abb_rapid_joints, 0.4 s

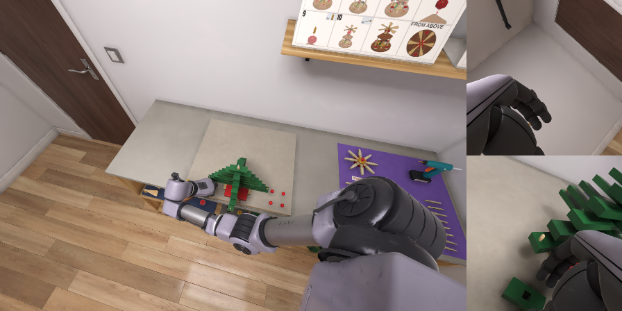R joints 24 -10 53 -39 -98 130, 474 -286 55, 4 -3 -100, -52 -85 0, 36, tips 15 21 124, 23 72 126, 5 72 125, -11 40 66, -27 38 59. L joints -14 9 135 0 -40 0, 478 295 345, 69 8 -72, -73 12 -67, 42, tips 15 -18 124, 23 -76 125, 5 -75 125, -13 -76 122, -34 -76 109. Torso joints 645. Base. Head -60 58. Camera 194 -60 894, 27 -46 -84, -87 -50 0
T_ROB_R: MoveAbsJ [23.6,-9.5,52.6,-39.4,-98.4,129.8], vmax, fine, tool0;
T_ROB_R: g_MoveTo 35.9;
T_ROB_R: Set_thumb [15.3,20.9,124.4];
T_ROB_R: Set_index [22.7,71.8,125.5];
T_ROB_R: Set_middle [5.0,71.8,125.1];
T_ROB_R: Set_ring [-11.3,40.0,66.0];
T_ROB_R: Set_little [-27.1,37.7,59.4];
T_ROB_L: MoveAbsJ [-14.2,8.6,134.7,-0.1,-40.3,0.1], vmax, fine, tool0;
T_ROB_L: g_MoveTo 42.3;
T_ROB_L: Set_thumb [15.2,-18.1,124.2];
T_ROB_L: Set_index [23.1,-75.6,125.2];
T_ROB_L: Set_middle [5.0,-75.3,125.1];
T_ROB_L: Set_ring [-13.4,-76.3,121.8];
T_ROB_L: Set_little [-34.2,-76.5,109.4];
Set_torso [645.0];
Set_base [0.0,0.0,0.0];
Set_head [-60.2,57.6];

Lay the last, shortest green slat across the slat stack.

T_ROB_R: MoveAbsJ [24.8,-9.2,46.6,-38.6,-94.5,132.8], vmax, fine, tool0;
T_ROB_R: g_MoveTo 36.4;
T_ROB_R: Set_thumb [15.2,21.0,124.5];
T_ROB_R: Set_index [23.0,72.6,125.6];
T_ROB_R: Set_middle [5.0,72.5,125.1];
T_ROB_R: Set_ring [-11.4,40.4,65.8];
T_ROB_R: Set_little [-27.1,37.7,59.5];
T_ROB_L: MoveAbsJ [-14.2,8.6,134.7,-0.1,-40.3,0.2], vmax, fine, tool0;
T_ROB_L: Set_thumb [15.3,-18.0,124.2];
T_ROB_L: Set_index [22.9,-75.2,125.2];
T_ROB_L: Set_middle [5.0,-74.8,125.3];
T_ROB_L: Set_ring [-13.7,-76.0,121.7];
T_ROB_L: Set_little [-34.4,-76.3,109.5];
Set_base [0.0,0.1,0.0];
